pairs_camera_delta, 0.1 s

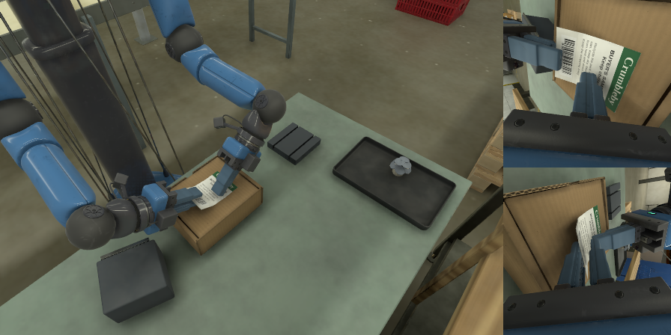R -132 67 675, 63 -16 76, 33 -83 -45, 13. L -76 51 701, -52 84 18, 48 12 87, 0. Base. Camera 1476, -2 -64 -77

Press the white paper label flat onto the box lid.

R: position x=-1 y=+1 z=-1 rotation rx=+0.2 ry=-0.2 rz=+0.1 grip=+1 | L: position x=+1 y=+2 z=+3 rotation rx=+0.4 ry=+0.1 rz=-0.3 grip=+1 | base forward=+0 left=+0 turn_left=+0.0
